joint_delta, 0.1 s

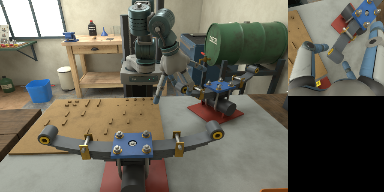R joints -21 25 31 77 -71 70 39, 579 191 188, -16 34 -93, 90 43 0, 67, tips 0 -43 157, 120 0 141, 0 43 157, -121 0 141. Torso joints 591. Base. Camera 1216 36 487, -89 1 -46, 2 100 -2

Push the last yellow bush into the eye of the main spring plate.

R477525487514529502468499t500500500i504500497m500500500r498500498 B500500500
